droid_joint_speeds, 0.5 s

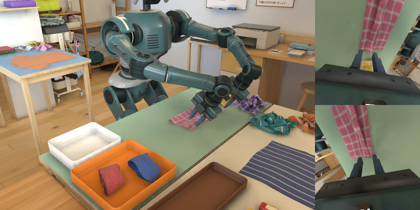R joints 80 24 -93 59 -75 105 -53, 477 -180 47, -53 1 -85, 85 -1 -53, 29. L joints 86 2 -110 44 123 -99 -51, 478 44 49, -54 0 -84, -84 1 54, 29. Torso joints 297. Base. Camera 1028 -982 565, -62 66 -42, 73 69 -1

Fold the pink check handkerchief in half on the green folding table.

[0.11, 0.10, 0.03, 0.23, -0.08, -0.11, 0.11, 0.73, 0.16, 0.13, 0.03, 0.30, -0.10, 0.18, 0.14, 0.73, -0.001, 0.000, 0.000, 0.000]
